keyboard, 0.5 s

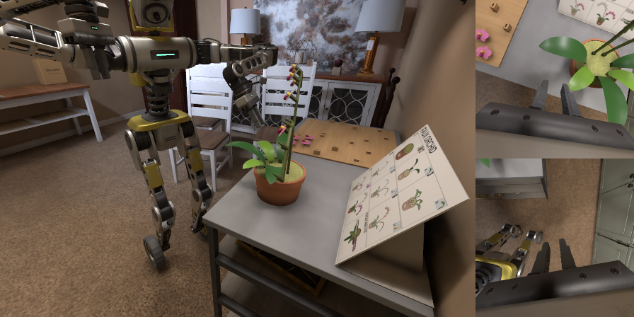R -366 78 630, 10 99 -11, -33 -7 -94, 19. L 86 278 825, 49 85 -18, -38 3 -92, 26. Base. Camera 1244, 0 46 89, 100 0 0

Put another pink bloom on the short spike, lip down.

L> d33 f47 w102 i4 e2 j9
